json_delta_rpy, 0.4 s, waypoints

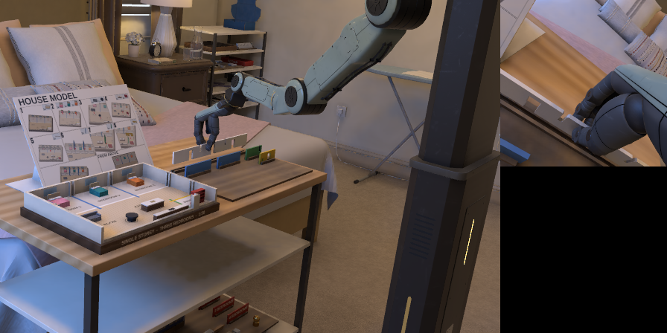R 794 -219 76, 0 0 -100, 100 3 0, 0, tips 20 46 148, 31 65 150, 8 66 149, -13 51 68. Base. Camera -541 1330 658, 57 -77 -30, -78 -61 10

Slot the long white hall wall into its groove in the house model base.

{"arm": {"position": {"x": -9.5, "y": 41.4, "z": 27.0}, "thumb": {"thumb_x": 3.0, "thumb_y": 22.8, "thumb_z": -9.1}, "index": {"index_x": -2.5, "index_y": -12.5, "index_z": -5.0}, "middle": {"middle_x": -1.1, "middle_y": -10.8, "middle_z": -5.7}, "ring": {"ring_x": 0.0, "ring_y": 0.0, "ring_z": -0.1}}, "base": {"forward": 0.2, "left": 0.0, "turn_left": 0.0}}
